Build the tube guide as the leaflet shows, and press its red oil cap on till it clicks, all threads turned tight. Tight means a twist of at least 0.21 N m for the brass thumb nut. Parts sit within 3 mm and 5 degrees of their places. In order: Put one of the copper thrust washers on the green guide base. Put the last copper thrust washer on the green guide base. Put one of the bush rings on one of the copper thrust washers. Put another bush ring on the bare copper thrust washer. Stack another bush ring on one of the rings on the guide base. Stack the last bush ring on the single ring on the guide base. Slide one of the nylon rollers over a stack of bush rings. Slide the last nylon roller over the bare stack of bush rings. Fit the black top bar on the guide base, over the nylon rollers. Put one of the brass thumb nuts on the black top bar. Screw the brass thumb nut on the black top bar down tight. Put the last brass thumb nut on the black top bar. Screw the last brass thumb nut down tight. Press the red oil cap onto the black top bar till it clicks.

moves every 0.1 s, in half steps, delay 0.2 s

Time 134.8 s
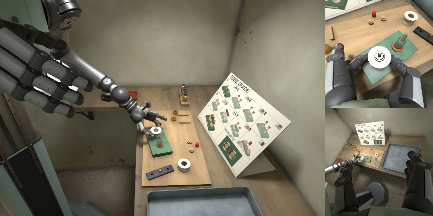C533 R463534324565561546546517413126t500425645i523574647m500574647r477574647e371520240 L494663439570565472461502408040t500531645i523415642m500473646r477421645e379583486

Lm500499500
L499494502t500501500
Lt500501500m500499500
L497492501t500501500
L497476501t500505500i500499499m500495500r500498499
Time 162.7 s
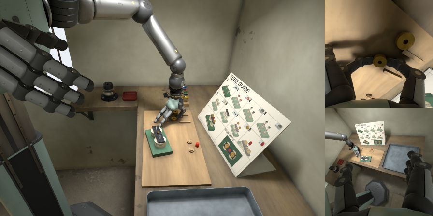C533 R463534324565561546546517413126t500425645i523574647m500574647r477574647e371520240 L518673475499600500586501551025t500524629i523401633m500482630r477402633e476541493

L497458501i500506505r500507505
L497438501501496498500i500507505r500507505
L497420497501490498500i500505503r500506504
L492410488500486500500i500503502r500507504
L477420468500482500500i500503502m500508497r500505503
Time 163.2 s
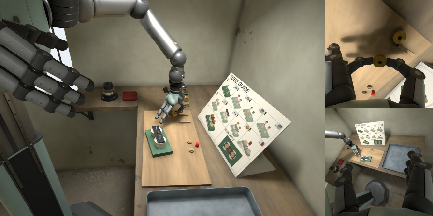C533 R463534324565561546546517413126t500425645i523574647m500574647r477574647e371520240 L518660475500600500584500554024t500523629i523411640m500482630r477411639e469536499

L464440444502478501500i500504503r500504502
L454464426502478501500i500503502r500504502
L450486418500478500500i500501500
L446496416499478502500i500498499r500503502
L446500416499478502500
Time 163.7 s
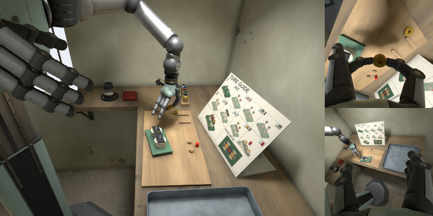C533 R463534324565561546546517413126t500425645i523574647m500574647r477574647e371520240 L509647460501600501572499569024t500523629i523415643m500482630r477417643e465533502

L449506419500480500500
L451512425500484500500e543508469
L465520447499488502500r500499499e538508469
L481526469e530510474
L490520489500498500500e517504486
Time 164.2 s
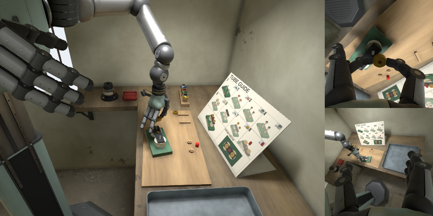C533 R463534324565561546546517413126t500425645i523574647m500574647r477574647e371520240 L497650440500600501560499580024t500523629i523413641m500482630r477419644e474535496

Lr500501500e503502497
hold
L495498502r500503501
hold
L498502499
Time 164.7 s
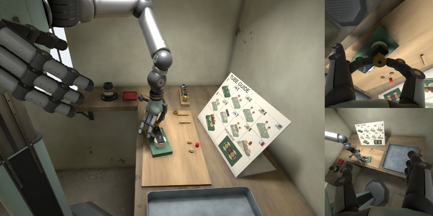C533 R463534324565561546546517413126t500425645i523574647m500574647r477574647e371520240 L496652438500600501559500581024t500523629i523413641m500482630r477420644e476536494

L498506499
L496510500
L496510500
L497512501
L497512501
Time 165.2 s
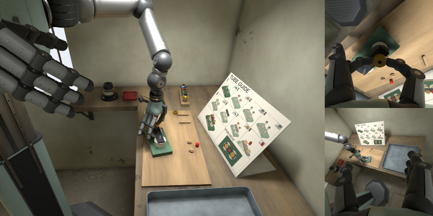C533 R463534324565561546546517413126t500425645i523574647m500574647r477574647e371520240 L495655438500600501559500581024t500523629i523413641m500482630r477421645e476537493

L497508501
hold
hold
hold
L496500500500548500500
L496500500498596499500
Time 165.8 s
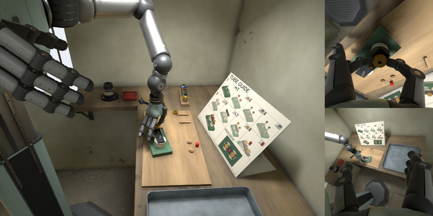C533 R463534324565561546546517413126t500425645i523574647m500574647r477574647e371520240 L496657438500600501559500580024t500523628i523413641m500482630r477421645e477538493

L496500500498616499500e504496495
L496500500501618498500
L496500500501616498500
L497500501501610498500
L497498501500570500500
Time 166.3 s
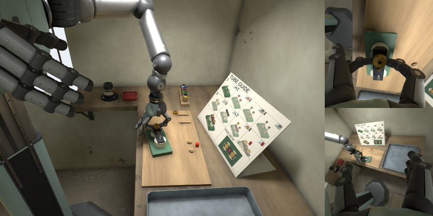C533 R463534324565561546546517413126t500425645i523574647m500574647r477574647e371520240 L495657439500600500600500504024t500523628i523413641m500482630r477421645e477537493

L496498500500526500500
hold
hold
Lt500496499m500506498r500501500
Lt500499499i500499500m500502499
